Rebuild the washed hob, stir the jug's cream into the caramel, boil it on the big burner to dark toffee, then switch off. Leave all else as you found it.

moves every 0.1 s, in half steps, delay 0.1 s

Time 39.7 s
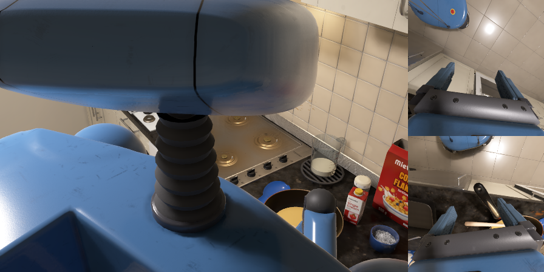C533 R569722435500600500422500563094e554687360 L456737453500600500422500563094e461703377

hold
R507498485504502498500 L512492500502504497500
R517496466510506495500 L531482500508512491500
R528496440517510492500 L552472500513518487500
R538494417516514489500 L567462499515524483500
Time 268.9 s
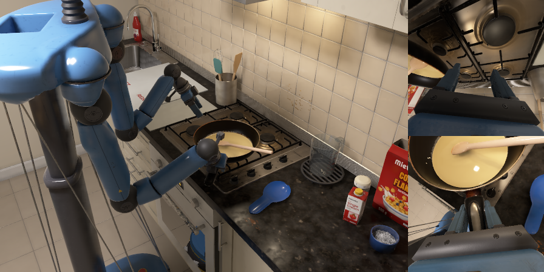C533 R508732563516579559597500474039e429716503 L491722656550587502497500600070e413717611

B477542500
B477541500
B478539500
B480538500
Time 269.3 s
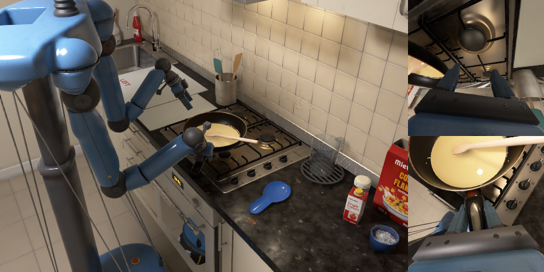C533 R496732581516579559597500474039e417716521 L479722674550587502497500600070e401717629

B481536500
B481534500
B482531500
B484530500
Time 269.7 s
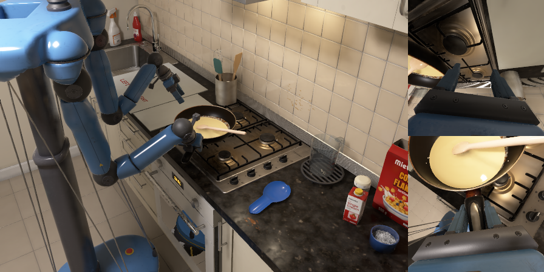C533 R487732595516579560597500474039e407716537 L470722688550587502497500600070e391717644

B485528500
B486525500
B487522500
B489520500
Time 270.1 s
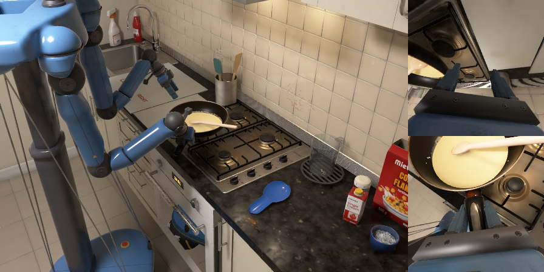C533 R479732607516579559597500474039e399716549 L462722700550587502497500600070e384717656

B491517500
B492514500
B494512500
B495509500
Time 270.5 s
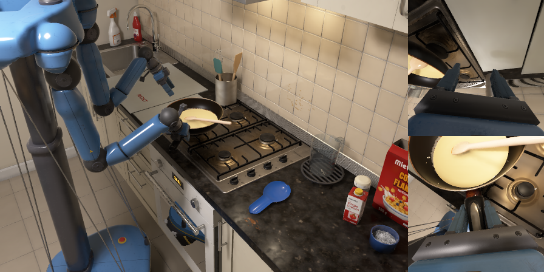C533 R473732616516579559597500474039e394716556 L456722709550587502497500600070e379717663

B497506500
hold
hold
hold
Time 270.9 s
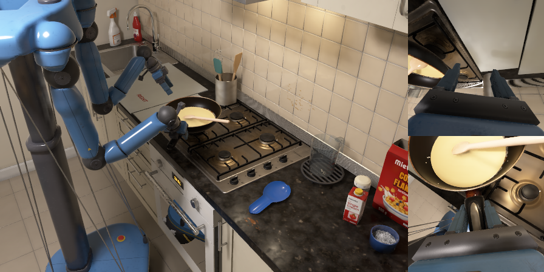C533 R472732619516579559597500474039e393716559 L455722712550587502497500600070e377717666

hold
hold
hold
R497492501
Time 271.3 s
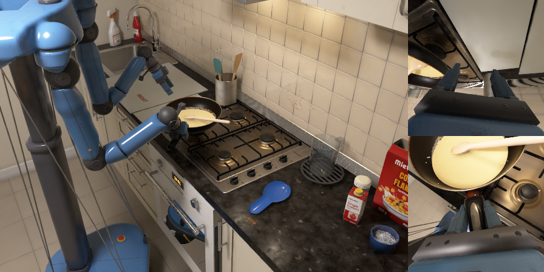C533 R472732618516579560597500474039e393716559 L455722711550587502497500600070e377717666

R503500511509500496500
R508506524508500498500
R510510532508500498500
R510510532
